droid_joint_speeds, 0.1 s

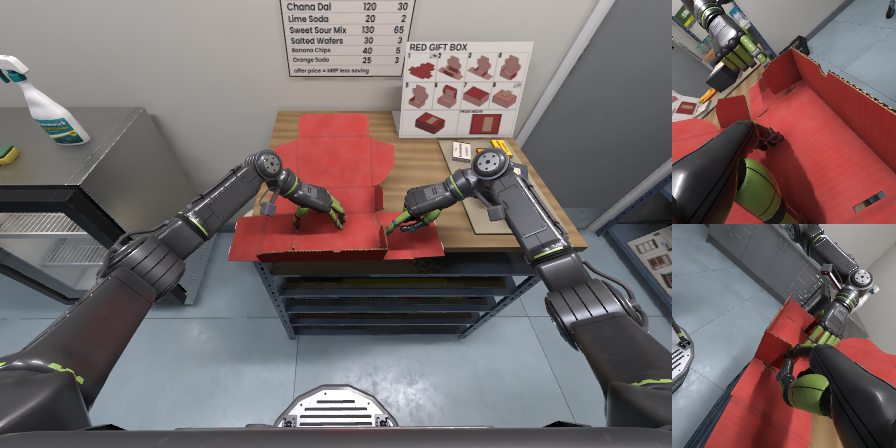R joints 42 32 -29 74 86 -89 -73, 499 -188 904, -1 14 -99, -4 99 14, 0, tips 32 78 95, 28 110 121, 5 40 64, -9 37 59, -22 37 55. L joints 55 17 -55 59 84 -71 -64, 544 43 865, 1 -3 -100, 0 100 -3, 96, tips 16 13 122, 21 -104 125, 4 -106 125, -13 -107 121, -28 -104 102. Torso joints 475. Base. Head 0 52. Camera 95 -1 1437, 62 0 -78, -1 -100 0

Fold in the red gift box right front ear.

[0.05, -0.17, -0.22, 0.29, -0.28, 0.04, 0.38, 1.00, 0.000, 0.000, 0.000, 0.000, 0.000, 0.000, 0.000, 0.000, 0.000, 0.000, 0.000, 0.000, 0.000, 0.000, 0.000, 0.00, 0.00, 0.00, 0.00, 0.00, 0.00, 0.01, 0.08, 0.000, 0.000, 0.000, 0.000, 0.000, 0.000, 0.000, 0.000, 0.000, 0.000, 0.000, 0.000, 0.000, 0.000, 0.000, 0.000, 0.000, 0.000, 0.00, 0.00, 0.00]
